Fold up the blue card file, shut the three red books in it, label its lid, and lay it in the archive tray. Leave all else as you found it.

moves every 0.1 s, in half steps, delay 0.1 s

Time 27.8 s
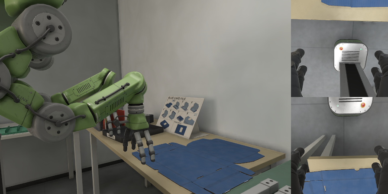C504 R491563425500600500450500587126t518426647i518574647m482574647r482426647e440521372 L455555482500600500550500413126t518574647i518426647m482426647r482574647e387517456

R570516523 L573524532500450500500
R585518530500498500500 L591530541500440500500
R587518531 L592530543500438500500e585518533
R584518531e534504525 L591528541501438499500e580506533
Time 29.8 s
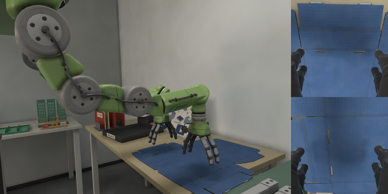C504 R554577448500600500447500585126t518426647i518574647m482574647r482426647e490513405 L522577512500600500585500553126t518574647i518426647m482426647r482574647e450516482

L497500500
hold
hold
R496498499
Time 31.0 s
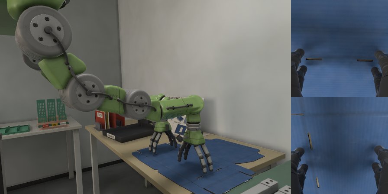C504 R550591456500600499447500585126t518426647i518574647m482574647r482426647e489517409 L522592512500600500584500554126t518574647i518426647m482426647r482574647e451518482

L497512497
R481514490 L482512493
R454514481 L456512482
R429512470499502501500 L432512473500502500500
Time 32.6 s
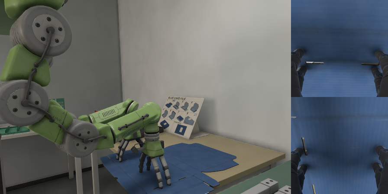C504 R504593439501600501451500587126t518425646i518575646m482575646r482425646e450536383 L478593496501600500587499550126t518575646i518426647m482426646r482575646e408542465

R494512497499500501500 Li500502501r500496502
Lt500496502
Rt501506501i500496502m500497501r500505502
R494498497 L494496497t500493500i500507500m500506500r500493500
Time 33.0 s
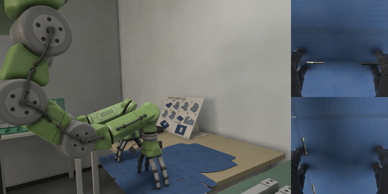C504 R504593439501600500451500587126t518425647i518575646m482574646r482425646e450536383 L478593495501600500587499550126t518574647i518426647m482426646r482574647e408542465

R496472499 L494466497t500488500i500512500m500512500r500488500
R509456514499488501500i500496501r500504501 L490442490i500511500m500512500r500489500
R530460541500468500500t499498500i500500499m500501500r500499500 L480438475t500492499i500510499m500511499r500490499
R545478557500454500500t499496500i500502499r500497499 L468456458t500494500i500511500m500511500r500490500
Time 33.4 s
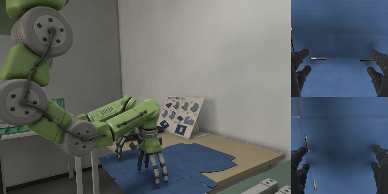C504 R505587441500600500445500583124t519430647i518571648m482572647r482430648e454532387 L477585494501600500587500550110t518563647i518438647m482438647r482563647e407540464

R553488569500448500500t499496499 L461474448t500494500i500511500m500512500r500489500
R555496570500448500500i500502499 L460488441500500500500t500494500i500512500m500512500r500489500
R553500569503448500500r500499499 L460494438501500499500t500493500i500511500m500512500r500489500
R542510555503458500500 L464496434504500493500t500493500i500511500m500512500r500489500
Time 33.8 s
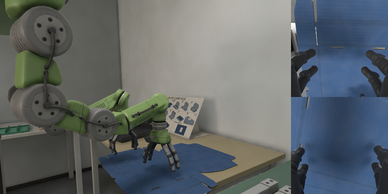C504 R517585456499600499418500557126t518426647i518573647m482574647r482427647e466526401 L469580483501600501587499550089t518555647i518451647m482452647r482550647e396540459

R523528528501476499500i500501500 L467498431507500487500t500492500i500512500m500512500r500489500
R507542510 L474504432508500483500t500491500i500510500m500505500r500489500
R500546500 L479508438511500480500t500491500i500505500m500505500r500495500
R499534499 L487510445512500479500t500491500i500504500m500503500r500495500
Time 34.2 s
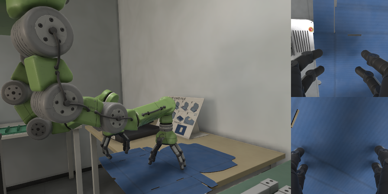C504 R521592462499600499410500543126t518426647i518574647m482574647r482426647e470526405 L463580469512599507586486549066t518545647i518463647m482463647r482537647e381544456

R497522497501500499500 L492510451511500477500t500490500
L497512455510500479500t500489498i500519496m500518496r500480496
L497512458511500480500t500499500i500501500m500501500r500499500
Ri500498500r500501501 L497512458511500480500t500499500
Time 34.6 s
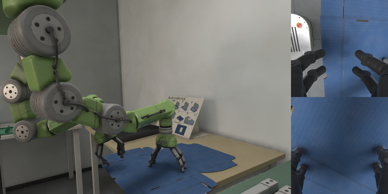C504 R521593462500600501410500543126t519425646i518575646m482574647r482425646e470527405 L461582458528595516582468547044t518533646i518473646m482472645r482527646e370545460

L498512459511500477500
Rm500499500 L498508467508500483500t500499500
Ri500498501 L498504484503500491500
Rt499501501
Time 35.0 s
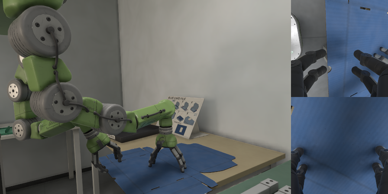C504 R521593462501600501410500543126t519425646i518575646m482574646r482425646e470527405 L461584451541588524577453544051t518534647i518467647m482466647r482534647e367545467

Rt499502501
Rr500502501
Ri500497502
L504500501
Rm500498501 L506500503
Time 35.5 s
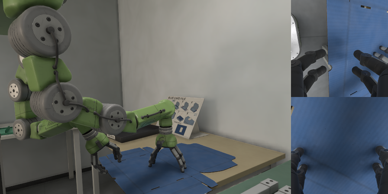C504 R521593462501600500410500543126t519426646i518575646m482575646r482426647e470527405 L460584451541588523576453544051t518534647i518466647m482466647r482534647e367545467

hold
Rr500502500
Ri500496501
Rt499502501m500498501
Ri500495502 L501504501
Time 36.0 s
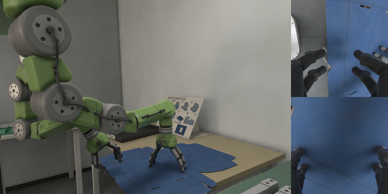C504 R521593462500600500410500543126t518425646i518575646m482574646r482426646e470527405 L461584451541588523576453544051t518534647i518466647m482466647r482534647e367545466

Rr500502501 L500524503503502497500
Rt499503501 L501544504504502496500
L503550506503502497500
Ri500495502m500498502 L509542506
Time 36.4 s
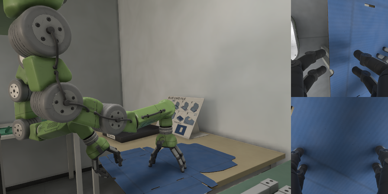C504 R521593462500600500410500543126t518425646i518575646m482574646r482426646e470527405 L461591452543587525576451542052t518534647i518466647m482466647r482534647e365545468

L524524512
L534508519
Ri500494502m500497501 L524496515
L513488507
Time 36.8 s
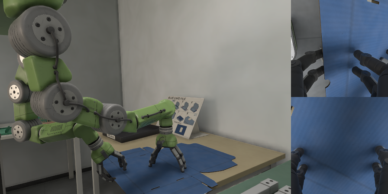C504 R522593462500600501410500543126t518426646i518575646m482575647r482426646e470527405 L466594455543587524576450542052t518534647i518466647m482466647r482534647e367547464

Rt500503502r500502502 L504478501
L504468501
L506466503
Rr500503501 L510466504m500502500
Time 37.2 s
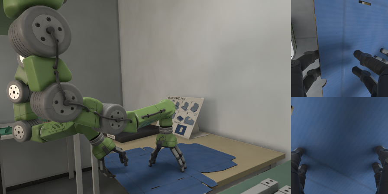C504 R522592462500600501410499543126t519426647i518575646m482574647r482426647e470527405 L467588455543587524576450542055t518534647i518463647m482463647r482534647e368546464

L513468507497500503500i500504499m500504499
Rt500503500i500493503r500502500 L517472508496500504500
L521474510497500506500i500507499m500507499
Rt499502500 L523476511i500509499m500509499
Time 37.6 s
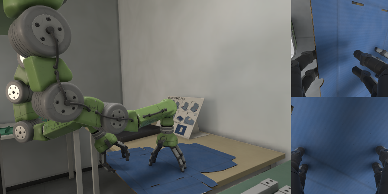C504 R522592462498600501410498543126t519427647i518576646m482574647r482427647e471526406 L469583456541588523577453543058t518534647i518460647m482460647r482534647e372547461

Ri500492503m500497500 L526478514499498504500i500511498m500511499
L530482515497498503500i500513498m500512499
Ri500491504 L534486517497500503500i500514498m500514499
L534490517499500504500i500515498m500515498
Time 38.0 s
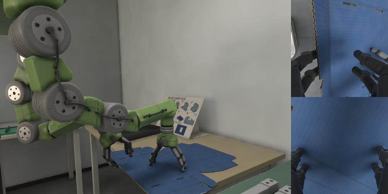C504 R522592463498600501410498544126t518426646i518575646m482573646r482426646e471526406 L473580459538590521579456544058t518534647i518460647m482460647r482534647e378547459

L534492517499500504500i500516498m500516498
R494524492m500499501 L534496517497500503500i500516498m500515498
Ri500491503 L534500517497498503500m500515498
Rt500503501 L533504515497498503500i500515498
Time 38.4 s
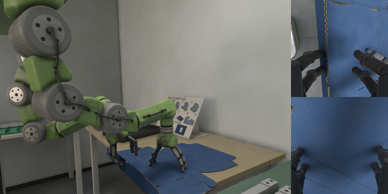C504 R522593463499600501410499544126t518425646i518574647m482573647r482425646e470526406 L479580462535592519580460545053t518534647i518465647m482465647r482534647e385547457

Rm500499501r500503501 L531510517500500503500
L528514514500500503500i500511498m500511498
Rt500504502 L526518514i500509498
Rm500500501r500504501 L521522512500500500500i500506498m500507498
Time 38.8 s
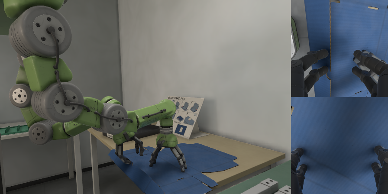C504 R522593463500600501410500544126t518425646i518574647m482573647r482425646e470527405 L484583464532593518581463546046t518534647i518472645m482470646r482534647e391548457

Rm500501500 L520526511i500504499m500506499
Rm500501500 L520534511i500504500
Ri500494502m500501499r500503501 L519536510i500504501m500506501
Rt501505501i500495502 L513532507i500502502
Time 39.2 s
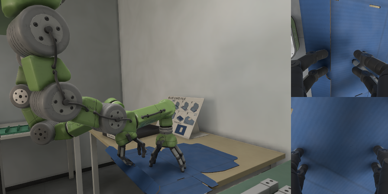C504 R521592462500600501410499544126t518425647i518571648m482573648r482427646e470527405 L485584465532593517582464545046t518534647i518471643m482470644r482534647e393548457

L501510501501498499500i500501503m500504502
Ri500497501m500501499r500502501 L489486494500498500500i500499504m500502503
L474464492499494501500i500497504m500500503
Rt500504502i500496502r500501501 L460454495496488501500i500495503m500499502
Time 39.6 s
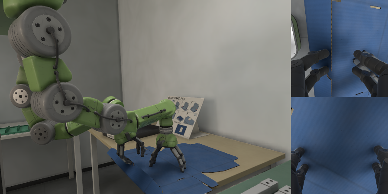C504 R522593462500600500410500543126t519427646i518573647m482575646r482428647e470527405 L483580464530594517581466547047t518534647i518471647m482470647r482534647e392547457

Rt500503502r500500501 L445466516487468499500i500496501m500500501
L431486539479448499500i500497499m500499500
Rt500502501r500499500 L429500550475438500500m500498499
L429504553473436502500m500497499
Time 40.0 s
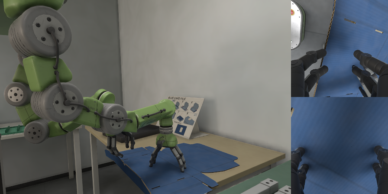C504 R522593462500600500410500543126t519427647i518573647m482575646r482428647e470527405 L469575471526596513561473575051t518534647i518467647m482469648r482534647e383546456

Ri500496501m500499501r500499500 L427506555473434502500i500499499m500497499
Rt500502501r500499500 L427506555475434500500
L427506555475434500500
Ri500497501r500498499 L427506555473434502500
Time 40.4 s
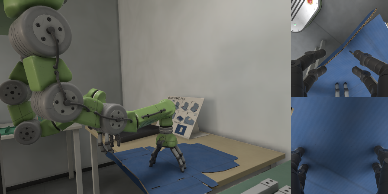C504 R522593462500600500410500543126t519427647i518573647m482574647r482427647e470527405 L453576482523597505517491598052t518534647i518466647m482466647r482534647e375545450

Rt499502500 L429506553473436502500
L429506553475436500500
L427504555476436502500
Ri500498501m500499500 L433504552476440502500
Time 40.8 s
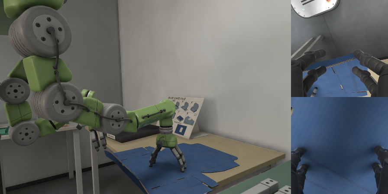C504 R522593462500600501410500543126t518426646i518573647m482574647r482427647e470527405 L437577494523597496470511595052t518534647i518466646m482466647r482534647e377544442

Rt500502501 L458504532484462502500
Rr500498499 L485504510494486503500
hold
Rt500501501
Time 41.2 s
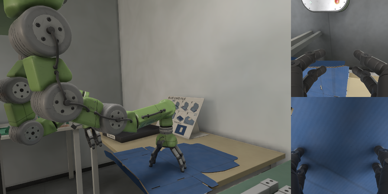C504 R522593462500600501410500543126t519426646i518573647m482574646r482426647e470527405 L432577498523597493455517587052t518534647i518466646m482466647r482534647e380544441

Ri500498501m500498501
Ri500499501
hold
hold
L501500499
Rt499502500
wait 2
Ri500499500m500498501 L513536513
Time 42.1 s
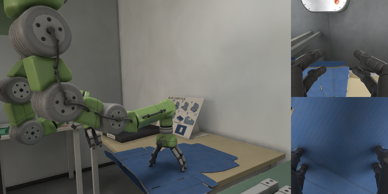C504 R522593462500600500410500543126t518426646i518574647m482574646r482426646e470527405 L432577498523597493455517587052t518534647i518466646m482466647r482534647e380544441

L527566527501502499500
L551550539
Ri500499500r500499500 L573518546500502500500
Rt500502501 L585502538
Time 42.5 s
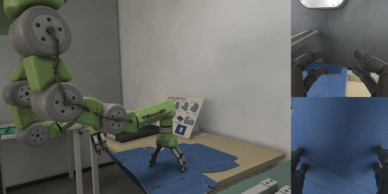C504 R522593462500600501410500543126t518426646i518574646m482574646r482426646e470527405 L442587505523597492456517588052t518534647i518466646m482466647r482534647e385548450

L589498526
Rt500502502i500500501 L592496503
L592496480
L580498455
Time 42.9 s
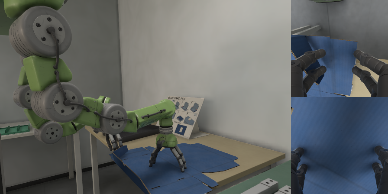C504 R522593462500600500410500543126t519426647i518574647m482574646r482426647e470527405 L462586507523597493456517588052t518534647i518466646m482466647r482534647e394549461

L567498437
Rm500497501 L550504423
L533508415
Rt499502500 L507514412
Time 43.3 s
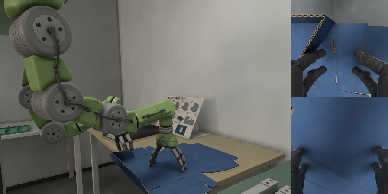C504 R522593462500600500410500543126t519426647i518574647m482574646r482426647e470527405 L473587491523597493456516588051t518534647i518467646m482466647r482534647e395549460

L489512422
L498482473
L519448527
Rt500501501 L533430552
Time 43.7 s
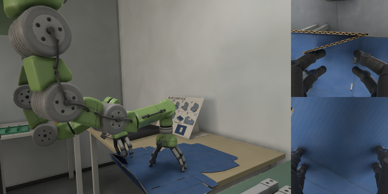C504 R522593462500600501410500543126t518426646i518574647m482574646r482426647e470527405 L474583484523597493456517588051t518534647i518466646m482466647r482534647e394549459

Rr500500501 L528432558
Rm500497502r500501500 L495454568493500504500
L460480578487500507500
Ri500500499 L439500577482502507500
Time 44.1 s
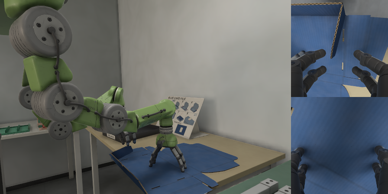C504 R522593462500600500410500543126t518426647i518574647m482575647r482426647e470527405 L473573499521597488456520587052t518534647i518466646m482466647r482534647e403544466

Rt499501500 L430514572480502506500
L426534553479502505500
Rm500496501 L427552532477502503500
Re497510497 L445560516483500500500e480482497
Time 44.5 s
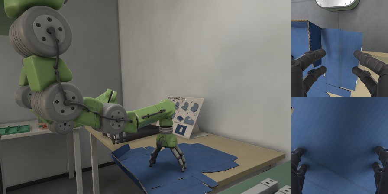C504 R522593462501600501410500543126t518426646i518574646m482575647r482426646e470527405 L457580511518594471456534583052t518534647i518466646m482466647r482534647e400542470

Ri500500501 L470562507492500500500
Rr500501501 L490562502
L499558496
Rm500496501 L512534479
